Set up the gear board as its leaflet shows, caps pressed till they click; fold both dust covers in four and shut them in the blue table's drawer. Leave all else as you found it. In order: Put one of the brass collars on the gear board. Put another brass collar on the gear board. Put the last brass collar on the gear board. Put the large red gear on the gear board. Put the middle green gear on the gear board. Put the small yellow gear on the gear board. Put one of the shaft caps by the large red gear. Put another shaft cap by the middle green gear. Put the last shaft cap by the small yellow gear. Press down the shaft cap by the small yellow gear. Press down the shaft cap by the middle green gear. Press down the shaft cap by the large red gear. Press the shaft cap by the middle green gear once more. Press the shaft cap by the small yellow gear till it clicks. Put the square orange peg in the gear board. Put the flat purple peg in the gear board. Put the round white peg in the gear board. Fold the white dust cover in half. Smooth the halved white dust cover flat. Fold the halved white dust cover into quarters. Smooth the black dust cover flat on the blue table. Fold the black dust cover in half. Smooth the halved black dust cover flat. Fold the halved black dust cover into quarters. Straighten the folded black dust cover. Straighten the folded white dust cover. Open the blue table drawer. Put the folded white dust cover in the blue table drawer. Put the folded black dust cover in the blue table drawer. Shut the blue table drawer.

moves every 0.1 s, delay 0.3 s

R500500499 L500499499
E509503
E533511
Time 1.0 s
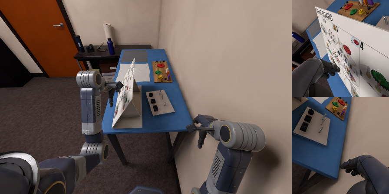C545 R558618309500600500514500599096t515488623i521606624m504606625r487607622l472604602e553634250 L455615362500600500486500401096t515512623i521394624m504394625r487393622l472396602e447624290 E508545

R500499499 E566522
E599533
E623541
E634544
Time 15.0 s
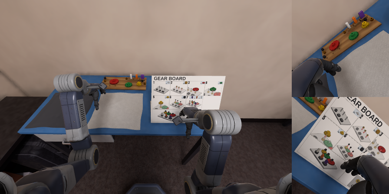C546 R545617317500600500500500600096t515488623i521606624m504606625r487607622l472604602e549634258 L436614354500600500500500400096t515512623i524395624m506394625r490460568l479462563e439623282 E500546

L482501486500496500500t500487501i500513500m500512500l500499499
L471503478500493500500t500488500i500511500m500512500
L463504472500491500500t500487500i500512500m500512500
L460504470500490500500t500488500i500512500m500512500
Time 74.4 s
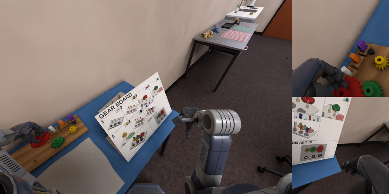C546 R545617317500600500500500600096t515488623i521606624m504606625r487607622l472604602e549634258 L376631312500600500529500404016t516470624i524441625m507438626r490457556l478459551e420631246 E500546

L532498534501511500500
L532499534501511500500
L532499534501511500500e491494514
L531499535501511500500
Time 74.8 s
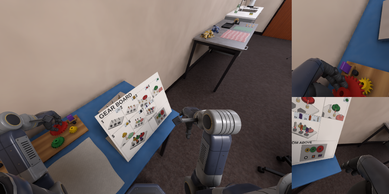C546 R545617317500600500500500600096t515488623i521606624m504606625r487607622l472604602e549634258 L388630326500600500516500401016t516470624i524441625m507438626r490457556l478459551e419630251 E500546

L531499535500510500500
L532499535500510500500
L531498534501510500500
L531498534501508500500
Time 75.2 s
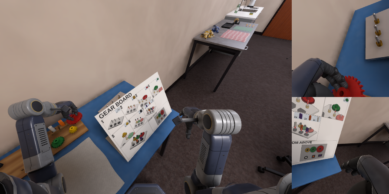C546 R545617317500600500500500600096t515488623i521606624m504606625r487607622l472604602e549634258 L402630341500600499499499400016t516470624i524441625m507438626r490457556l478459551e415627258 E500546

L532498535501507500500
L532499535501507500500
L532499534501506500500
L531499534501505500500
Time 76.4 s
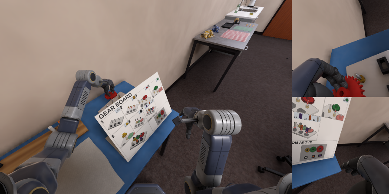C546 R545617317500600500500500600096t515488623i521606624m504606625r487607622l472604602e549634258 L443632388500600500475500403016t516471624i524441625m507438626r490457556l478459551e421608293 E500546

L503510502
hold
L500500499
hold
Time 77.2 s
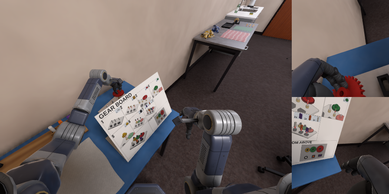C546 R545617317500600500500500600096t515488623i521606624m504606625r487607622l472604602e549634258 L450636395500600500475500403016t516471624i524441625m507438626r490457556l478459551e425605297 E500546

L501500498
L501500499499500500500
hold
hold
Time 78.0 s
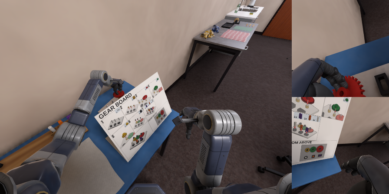C546 R545617317500600500500500600096t515488623i521606624m504606625r487607622l472604602e549634258 L450638394500600500474500403016t516471624i524441625m507438626r490457556l478459551e425606296 E500546

L500504499t502480493m499511495
L501504499
L500503499
L500503499
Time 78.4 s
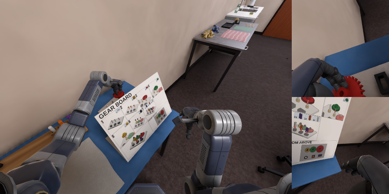C546 R545617317500600500500500600096t515488623i521606624m504606625r487607622l472604602e549634258 L450639394500600500474500403016t516470624i524441625m507438626r490457556l478459551e426607296 E500546

L500502498
L501501498
hold
hold
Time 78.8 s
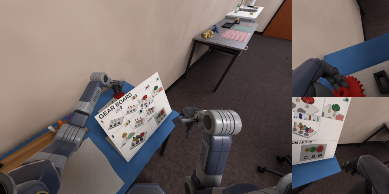C546 R545617317500600500500500600096t515488623i521606624m504606625r487607622l472604602e549634258 L450641394500600500474500403016t516470624i524440625m506438626r490457556l478459551e426607295 E500546

hold
L500500499
L500502499
L500506499
L501508499
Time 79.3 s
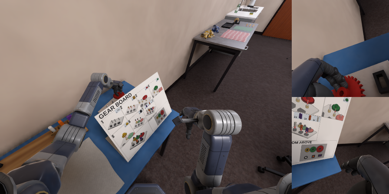C546 R545617317500600500500500600096t515488623i521606624m504606625r487607622l472604602e549634258 L450641394500600500474500403016t516470624i524440625m506438626r490457556l478459551e426607295 E500546

L501509499
L500509499
L500507499
L500503499
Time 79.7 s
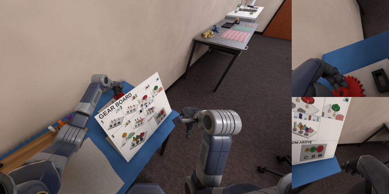C546 R545617317500600500500500600096t515488623i521606624m504606625r487607622l472604602e549634258 L450644394500600500474500403016t516470624i524440625m506438626r490457556l478459551e426608295 E500546

L500501498
hold
hold
Lt500485496i498507498m499508497
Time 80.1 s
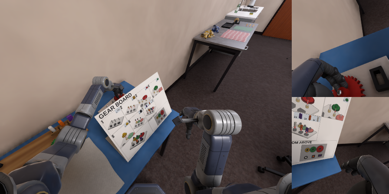C546 R545617317500600500500500600096t515488623i521606624m504606625r487607622l472604602e549634258 L450647394500600500474500403016t517470624i524440625m506438626r490457556l478459551e427609294 E500546

Lt500495499i499502499m500503499
Lt500501500i500499500m500499500
Lt500502500i500498500m501498500
Lt500503500i500497500m500497500
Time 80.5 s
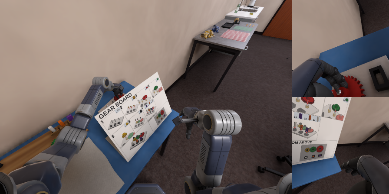C546 R545617317500600500500500600096t515488623i521606624m504606625r487607622l472604602e549634258 L450647394500600500474500403016t516471624i524440626m506438626r490457556l478459551e427609294 E500546

Lt500504500i500496500m500496500
Lt499510500i500487500m500487500r500500503l500501501
Lt499507500m500489500r500501504l500502505
Lr500502507l500501504
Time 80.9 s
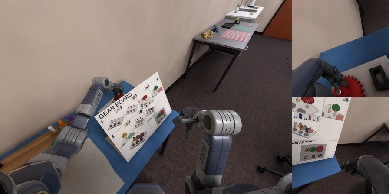C546 R545617317500600500500500600096t515488623i521606624m504606625r487607622l472604602e549634258 L450647394500600500474500403022t516474624i524437626m506435626r490457556l478459551e427609294 E500546

hold
Lm500500499r499500503l500500502
Lm500501500r500500502
Lr500500502
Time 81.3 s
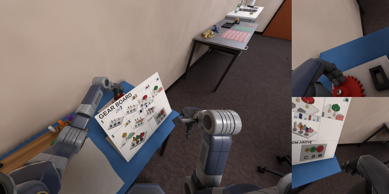C546 R545617317500600500500500600096t515488623i521606624m504606625r487607622l472604602e549634258 L450647394500600500474500403042t516481624i524425626m506424626r490459562l478460555e427609294 E500546

Ll501500502
Lr500501501
hold
Ll500500501
L501498499l500501501
L501492499
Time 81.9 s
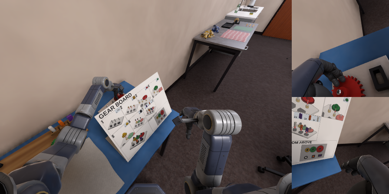C546 R545617317500600500500500600096t515488623i521606624m504606625r487607622l472604602e549634258 L450647394500600500474500403042t515481624i524425626m506425626r490460566l479460559e427609294 E500546

L499485498500499500500
L493476492
L486471484500499500500
L476478475500497500500e482507486
L469487468500494500500
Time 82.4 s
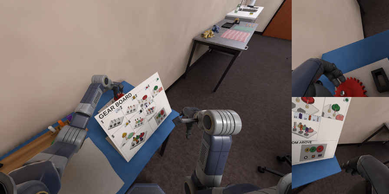C546 R545617317500600500500500600096t515488623i521606624m504606625r487607622l472604602e549634258 L449641393500600500475500403042t515481624i524425626m506425626r490460566l479461559e425608294 E500546

L465493464499493500500
L464495464499493500500
L465497464499492500500
L465498464499492500500
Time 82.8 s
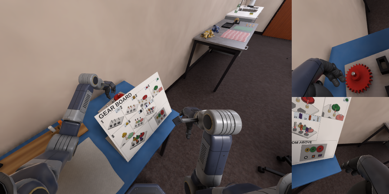C546 R545617317500600500500500600096t515488623i521606624m504606625r487607622l472604602e549634258 L436634380500600501482501402042t515481624i524425626m506425626r490460566l479461559e418614285 E500546

L466498464499492500500
L466498463499491500500
L466499462500491500500
L467500462500491500500
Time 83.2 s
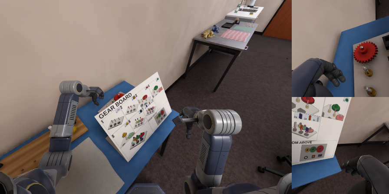C546 R545617317500600500500500600096t515488623i521606624m504606625r487607622l472604602e549634258 L421633365500600500494500400042t515481624i524425626m506425626r490460566l479461559e416621273 E500546

L469500461499489500500
L470500460499488500500
L470501460499487501500e507509476
L470501459499486501500
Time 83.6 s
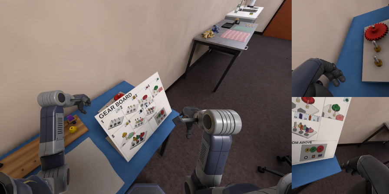C546 R545617317500600500500500600096t515488623i521606624m504606625r487607622l472604602e549634258 L407633349500600501509501400042t515481624i524425626m506425626r490460566l479461559e418627261 E500546

L471502459499485500500
L472503459500485500500
L472504460500486500500
L472507461499488500500
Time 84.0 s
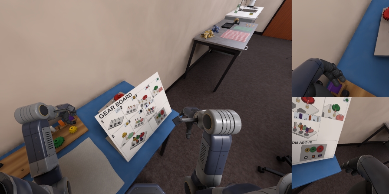C546 R545617317500600500500500600096t515488623i521606624m504606625r487607622l472604602e549634258 L392634329500600500533500406042t515481624i524425626m506425626r490460566l479461559e423631251 E500546

L476515466499492500500
L481521474500496500500
L489521485
L496516493
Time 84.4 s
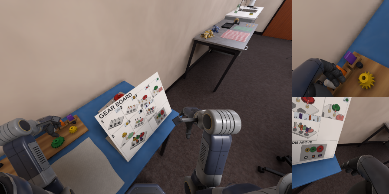C546 R545617317500600500500500600096t515488623i521606624m504606625r487607622l472604602e549634258 L382637315500600500546500411042t515481624i524425626m506425626r490460566l479461559e430634245 E500546

L499509497
hold
hold
hold
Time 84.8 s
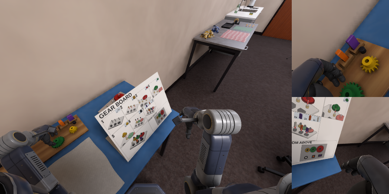C546 R545617317500600500500500600096t515488623i521606624m504606625r487607622l472604602e549634258 L378645311500600500547500412042t515481624i524425626m506425626r490460566l479461559e435635242 E500546

L501502500
L500505500
L499509500
L499512500
L500511500
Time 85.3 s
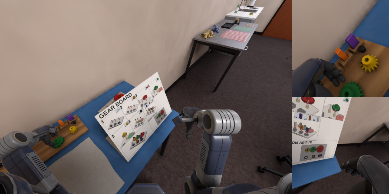C546 R545617317500600500500500600096t515488623i521606624m504606625r487607622l472604602e549634258 L378646311500600500547500412042t515481624i524425626m506425626r490460566l479461559e436635242 E500546

L500507500
L500503500
hold
hold
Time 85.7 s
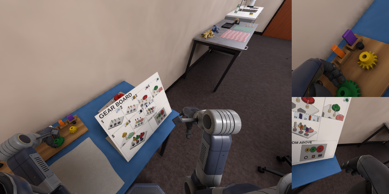C546 R545617317500600500500500600096t515488623i521606624m504606625r487607622l472604602e549634258 L378651311500600500547500412042t515481624i524425626m506425626r490460566l479461559e438636242 E500546

Lt500496500i499505500m500505500
Lt500495500i499506500m500506500
Li500506500m500506500
Lt499496500i500506500m500506500
Lt499496500i500506500m500506500
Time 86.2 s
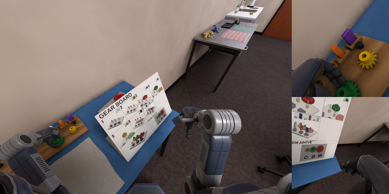C546 R545617317500600500500500600096t515488623i521606624m504606625r487607622l472604602e549634258 L378651311500600500547500412034t516478624i523429626m506429626r490460566l479461559e438636242 E500546

Lt500496500i500506500m500506500
Lt500495500i500506500m500506500
Lt500495500i500506500m500506500
Lt500500499i500506500m500501499
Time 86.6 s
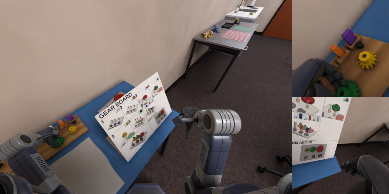C546 R545617317500600500500500600096t515488623i521606624m504606625r487607622l472604602e549634258 L378651311500600500547500412022t515474624i524436626m506436626r490460566l479461559e438636242 E500546

L501500499499500500500t500495499i500503499m500504498
Lt501486497i499505498m500507497r500499498l500499498
Lt502482495i499505497m500508497r500500497l501500497
Lr500500497l501499497
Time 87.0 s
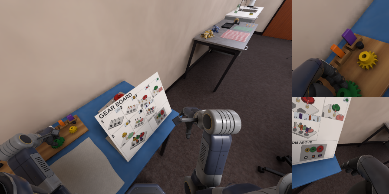C546 R545617317500600500500500600096t515488623i521606624m504606625r487607622l472604602e549634258 L378651311500600500547500412019t515474625i524441626m506439626r490460566l479461559e438636242 E500546

Li499507498m499509497r500500497l501499497
Lt501484496r500500497
Lr500500497l500500498
hold
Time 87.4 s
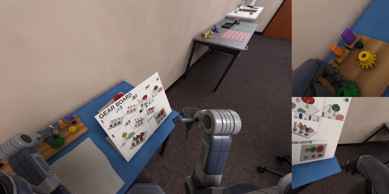C546 R545617317500600500500500600096t515488623i521606624m504606625r487607622l472604602e549634258 L378651311500600499547499412017t515472624i524440625m507439626r490460562l479460556e437635242 E500546

L500499499r500499497l500500498
L500493499
L501484499
L502471500r499499498l500499498
L506463503
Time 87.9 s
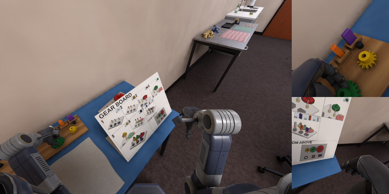C546 R545617317500600500500500600096t515488623i521606624m504606625r487607622l472604602e549634258 L378651311500600499547499412017t515472625i524441626m506439626r490459558l479460553e437635242 E500546

L515468515500504500500e477494508
L524477527500507500500r500498499l500499500e479494509
L529485533500509500500t501483495e483494512
L531490535501510500500i498507497e486495515
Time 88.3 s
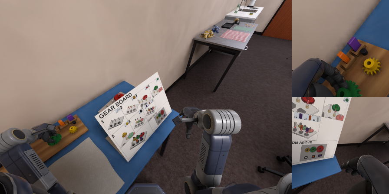C546 R545617317500600500500500600096t515488623i521606624m504606625r487607622l472604602e549634258 L379638313500600500547500412017t515472625i524441626m506439626r490458556l478459551e429634245 E500546

L531493535501509500500m500509496
L530495535501508500500t502483495
L530495536501508500500
L531496535500507500500
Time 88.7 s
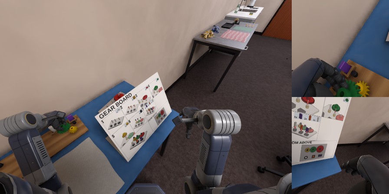C546 R545617317500600500500500600096t515488623i521606624m504606625r487607622l472604602e549634258 L392632328500600500534500406017t515472624i524441625m506439626r490457556l478458551e422631251 E500546

L531498535500505500500
L531499535501504500500t501484496i499507498m499509496
L532499534501503500500t501483495
L533499533t502481494i498508497m499510495
